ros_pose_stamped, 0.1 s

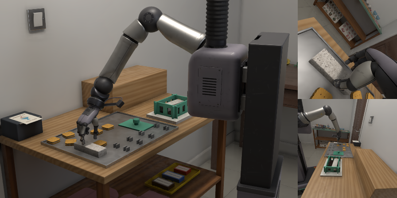R 490 35 855, 0 0 -100, 27 96 0, 30, tips 12 10 104, 13 68 105, 5 37 63, -8 33 55. Base. Camera -227 1186 1421, 37 -88 -30, -92 -38 -1
pose: {position: {x: 0.4896, y: 0.0355, z: 0.8550}, orientation: {x: 0.135, y: 0.991, z: -0.001, w: 0.000}}
gripper: {position: 0.0296}
thumb: {thumb_x: 0.0125, thumb_y: 0.0101, thumb_z: 0.1044}
index: {index_x: 0.0128, index_y: 0.0679, index_z: 0.1054}
middle: {middle_x: 0.0050, middle_y: 0.0367, middle_z: 0.0626}
ring: {ring_x: -0.0083, ring_y: 0.0334, ring_z: 0.0553}
base: {forward: 0.0000, left: 0.0000, turn_left: 0.000}

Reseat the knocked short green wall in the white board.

pose: {position: {x: 0.4885, y: 0.0356, z: 0.8493}, orientation: {x: 0.135, y: 0.991, z: -0.001, w: 0.000}}
gripper: {position: 0.0323}
thumb: {thumb_x: 0.0125, thumb_y: 0.0071, thumb_z: 0.1044}
index: {index_x: 0.0128, index_y: 0.0709, index_z: 0.1054}
middle: {middle_x: 0.0050, middle_y: 0.0367, middle_z: 0.0627}
ring: {ring_x: -0.0083, ring_y: 0.0334, ring_z: 0.0554}
